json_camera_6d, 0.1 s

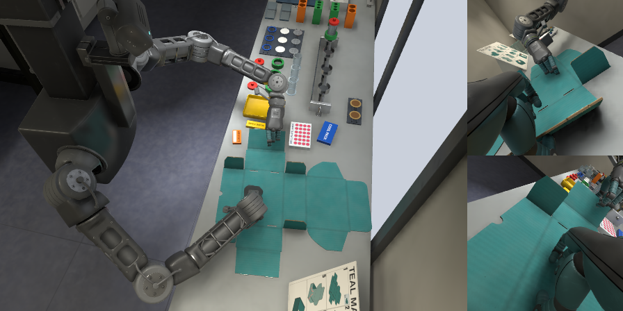R 58 185 1317, 3 59 81, 11 -81 58, 30, tips 14 16 107, 16 78 108, 6 44 74, -10 40 66. L 140 -57 1415, -2 77 63, 11 -63 77, 30, tips 16 -16 107, 16 -78 108, 6 -44 74, -10 -40 66. Base. Camera 1178, -2 -58 -81
{"right": {"position": [0.058, 0.185, 1.317], "rotation": [-0.994, -0.069, 0.087, 0.107, -0.807, 0.581], "gripper": 0.030, "thumb": [0.014, 0.016, 0.107], "index": [0.016, 0.078, 0.108], "middle": [0.006, 0.044, 0.074], "ring": [-0.010, 0.040, 0.066]}, "left": {"position": [0.140, -0.057, 1.415], "rotation": [-0.993, -0.085, 0.077, 0.114, -0.627, 0.771], "gripper": 0.030, "thumb": [0.016, -0.016, 0.107], "index": [0.016, -0.078, 0.108], "middle": [0.006, -0.044, 0.074], "ring": [-0.010, -0.040, 0.066]}, "base": [0.000, 0.000, 0.000]}

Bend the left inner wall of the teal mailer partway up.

{"right": {"position": [0.057, 0.194, 1.325], "rotation": [-0.995, -0.069, 0.077, 0.102, -0.805, 0.585], "gripper": 0.037, "thumb": [0.013, 0.011, 0.107], "index": [0.014, 0.082, 0.109], "middle": [0.006, 0.044, 0.074], "ring": [-0.010, 0.040, 0.066]}, "left": {"position": [0.135, -0.058, 1.365], "rotation": [-0.993, -0.082, 0.079, 0.113, -0.596, 0.795], "gripper": 0.030, "thumb": [0.015, -0.015, 0.107], "index": [0.015, -0.078, 0.107], "middle": [0.006, -0.044, 0.074], "ring": [-0.009, -0.040, 0.065]}, "base": [0.000, 0.000, 0.000]}
